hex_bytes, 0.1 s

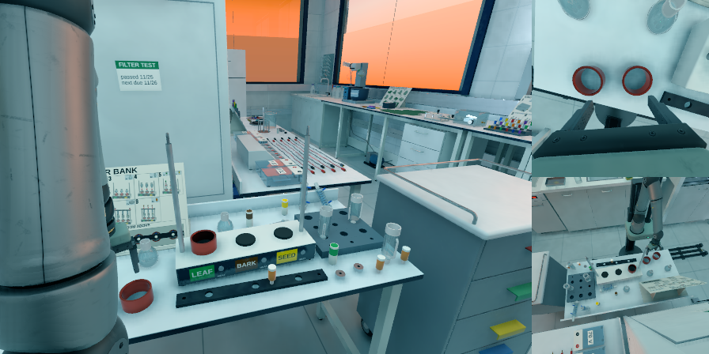R -360 444 487, -3 100 5, 81 -1 59, 98. Base. Camera 569, 0 36 93, 100 -1 0

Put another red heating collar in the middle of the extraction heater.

86B70F86D7FD7D87911CA800800800
